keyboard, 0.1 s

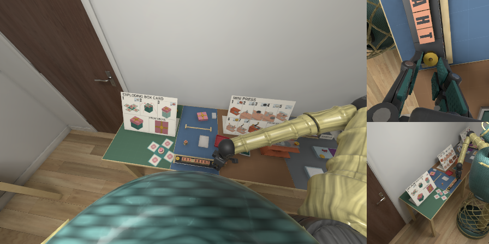R 211 768 269, 0 100 0, 59 0 81, 28. Base. Camera 820, 0 78 62, 100 0 0

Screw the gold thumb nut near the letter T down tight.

> d1 w3 q11
